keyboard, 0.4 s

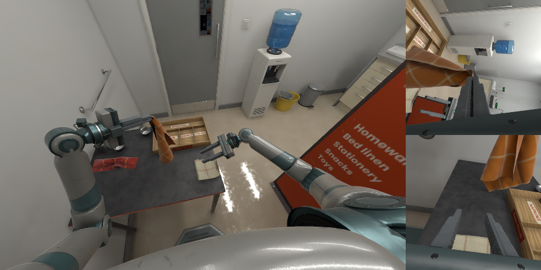R 3 664 392, -85 50 -18, -20 0 98, 50. L -232 391 416, 59 34 74, 7 -92 38, 2. Base. Head -12 50. Camera 1634, 0 77 64, 100 0 0

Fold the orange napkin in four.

L> d9 s12 e10 x2
